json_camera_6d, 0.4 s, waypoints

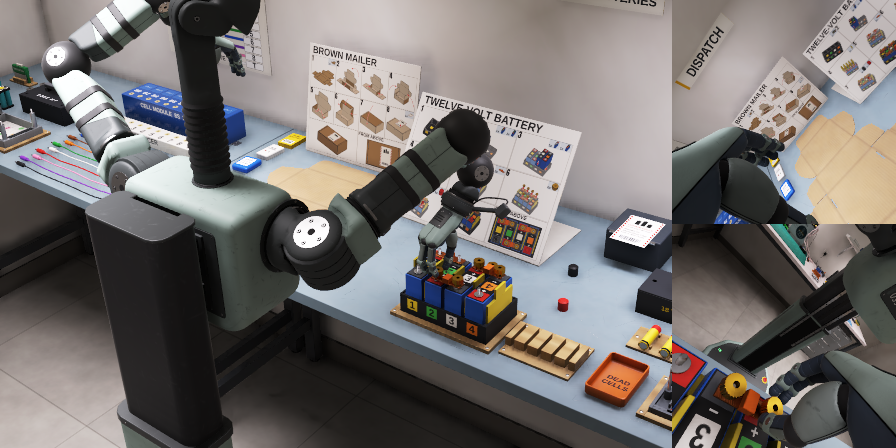R 200 85 1755, 5 87 50, -83 31 -46, 18, tips 13 24 105, 19 53 106, 5 56 106, -9 36 47. L -239 -312 1946, 5 87 50, -63 42 -66, 81, tips 13 10 103, 18 -89 104, 3 -89 105, -11 -90 102. Base. Camera 1087, -6 -87 -50
{"right": {"position": [0.200, 0.085, 1.755], "rotation": [0.555, 0.390, -0.734, -0.830, 0.315, -0.460], "gripper": 0.018, "thumb": [0.013, 0.024, 0.105], "index": [0.019, 0.053, 0.106], "middle": [0.005, 0.056, 0.106], "ring": [-0.009, 0.036, 0.047]}, "left": {"position": [-0.239, -0.312, 1.946], "rotation": [0.775, 0.277, -0.567, -0.629, 0.417, -0.656], "gripper": 0.081, "thumb": [0.013, 0.010, 0.103], "index": [0.018, -0.089, 0.104], "middle": [0.003, -0.089, 0.105], "ring": [-0.011, -0.090, 0.102]}, "base": [0.000, 0.000, 0.000]}

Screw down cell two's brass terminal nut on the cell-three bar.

{"right": {"position": [0.198, 0.084, 1.757], "rotation": [0.996, -0.019, -0.085, -0.064, 0.501, -0.863], "gripper": 0.027, "thumb": [0.012, 0.020, 0.105], "index": [0.019, 0.057, 0.105], "middle": [0.005, 0.060, 0.105], "ring": [-0.009, 0.036, 0.047]}, "left": {"position": [-0.241, -0.311, 1.948], "rotation": [0.775, 0.276, -0.568, -0.629, 0.417, -0.656], "gripper": 0.081, "thumb": [0.013, 0.010, 0.103], "index": [0.018, -0.089, 0.104], "middle": [0.003, -0.089, 0.105], "ring": [-0.011, -0.090, 0.102]}, "base": [0.000, 0.000, 0.000]}
